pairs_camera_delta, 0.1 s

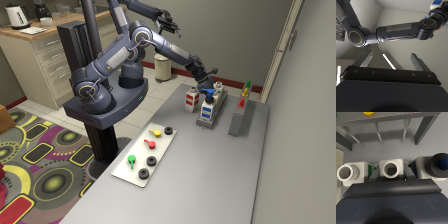R 253 -70 1092, 56 79 27, -44 56 -71, 58. L 6 -416 1045, 15 66 -73, 91 20 37, 110. Base. Camera 722, 0 -79 -62

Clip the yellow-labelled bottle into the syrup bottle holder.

R: position x=-1 y=-3 z=-2 rotation rx=+0.0 ry=-0.4 rz=+0.5 grip=+14 | L: position x=-1 y=+0 z=+0 rotation rx=+0.0 ry=+0.1 rz=-0.1
